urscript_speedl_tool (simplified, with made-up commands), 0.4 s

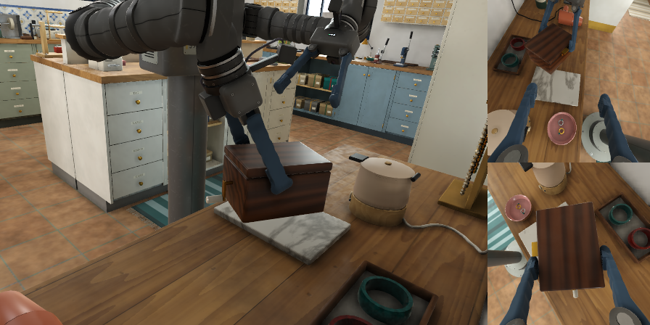R 45 213 517, 40 89 22, 41 4 -91, 122. L 144 129 734, -44 75 -50, -76 -2 65, 124. Camera 1205, 3 38 92, 100 -8 0

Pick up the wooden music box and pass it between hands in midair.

right: speedl(in_tool([0.039, -0.079, 0.003, 0.32, -0.02, -0.62]), a=5)
right: rq_move(24)
left: speedl(in_tool([0.074, -0.011, 0.069, 0.04, -0.28, -0.10]), a=5)
left: rq_move(0)
